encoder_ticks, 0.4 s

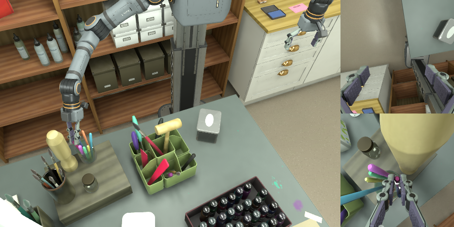R joints 3 63 70 64 -52 14, 518 -638 226, 50 -15 -85, -49 -86 -13, 11. L joints -2 134 119 129 -69 22, 402 337 481, 0 0 -100, 0 -100 0, 106. Torso joints 862. Camera 1224 -353 1240, -60 11 -79, 18 98 0
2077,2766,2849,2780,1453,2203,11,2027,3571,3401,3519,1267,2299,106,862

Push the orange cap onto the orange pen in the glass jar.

2078,2765,2848,2781,1452,2202,26,2027,3571,3401,3519,1267,2299,106,862
